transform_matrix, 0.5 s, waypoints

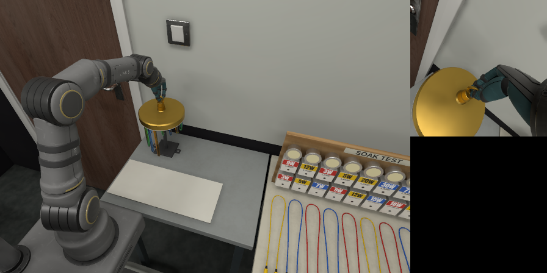R 565 5 283, 0 0 -100, 100 -6 0, 0, tips 13 33 105, 20 44 106, 5 45 106. Base. Camera -151 -391 847, 69 21 -69, 30 -95 1
matrix: 0.055 0.998 0.000 0.565 0.998 -0.055 -0.001 0.005 -0.001 0.000 -1.000 0.283; gripper: 0.000; thumb: 0.013 0.033 0.105; index: 0.020 0.044 0.106; middle: 0.005 0.045 0.106
base: 0.000 0.000 0.000

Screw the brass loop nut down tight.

matrix: 0.055 0.998 -0.001 0.564 0.998 -0.055 -0.001 0.005 -0.001 -0.001 -1.000 0.283; thumb: 0.017 0.063 0.088; index: 0.016 0.027 0.097; middle: 0.004 0.029 0.096
base: 0.000 0.000 0.001
